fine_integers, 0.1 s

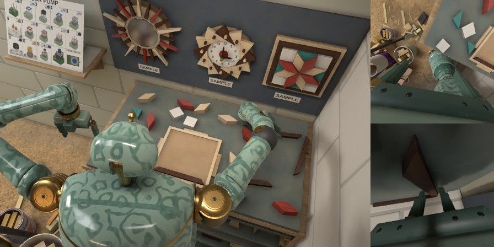R 582 -563 44, -3 -78 -62, 100 -4 0, 34. L 329 248 277, 0 0 -100, 0 -100 0, 110. Base. Camera -252 -181 1136, 61 4 -79, 8 -100 1
58221,-56320,4399,17229,16519,-8329,3380,32911,24803,27670,31404,18,18,11000,0,0,0

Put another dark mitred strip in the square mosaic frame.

58175,-56260,4707,17219,16517,-8325,3380,32898,24799,27674,31403,18,26,11000,-6,-1,0
